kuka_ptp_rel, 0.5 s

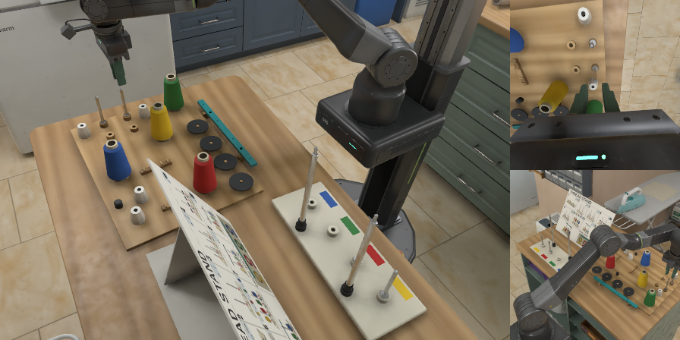R joints 20 60 33 0 87 -20, 702 -297 144, -1 1 -100, 1 -100 -1, 24. Torso joints 464. Base. Camera 902 659 764, -38 -58 -72, -86 52 4

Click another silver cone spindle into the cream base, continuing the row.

PTP_REL {A1 0.11, A2 0.40, A3 -0.62, A4 0.00, A5 0.23, A6 -0.11}
